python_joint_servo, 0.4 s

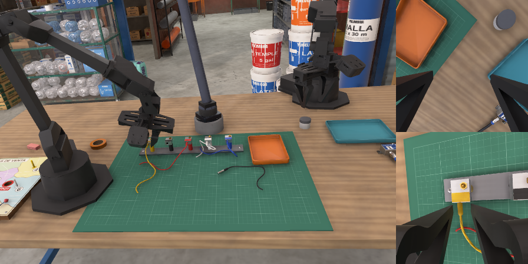R joints 75 -9 139 22 60 97, 53 -242 49, -35 -3 -94, 54 81 -23, 20. L joints 51 3 102 3 75 53, 282 179 141, -3 -3 -100, -4 100 -3, 66. Camera 812 -440 484, -79 38 -47, 48 87 -9
right.servo_j([1.306, -0.157, 2.419, 0.387, 1.041, 1.701])
right.gripper.move(0.020)
left.servo_j([0.895, 0.055, 1.778, 0.047, 1.309, 0.918])
left.gripper.move(0.066)

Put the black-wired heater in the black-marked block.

right.servo_j([1.275, -0.172, 2.381, 0.365, 1.108, 1.672])
right.gripper.move(0.028)
